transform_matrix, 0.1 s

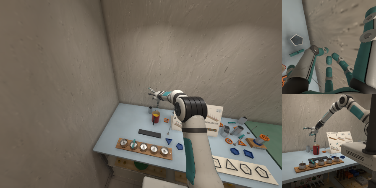R 864 200 1071, 73 25 -63, 49 -84 24, 15, tips 0 -16 147, 113 -37 129, 9 13 146, -9 13 147, -112 -36 130. Base. Camera 29 205 1709, 79 16 -59, 19 -98 0
matrix: 0.469 0.491 0.734 0.864 0.488 -0.837 0.249 0.200 0.737 0.241 -0.632 1.071; gripper: 0.015; thumb: 0.000 -0.016 0.147; index: 0.113 -0.037 0.129; middle: 0.009 0.013 0.146; ring: -0.009 0.013 0.147; little: -0.112 -0.036 0.130
base: 0.000 0.000 0.000

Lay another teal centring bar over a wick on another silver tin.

matrix: 0.426 0.503 0.752 0.881 0.487 -0.828 0.278 0.203 0.762 0.248 -0.598 1.062; gripper: 0.016; middle: 0.010 0.013 0.147; little: -0.113 -0.036 0.129
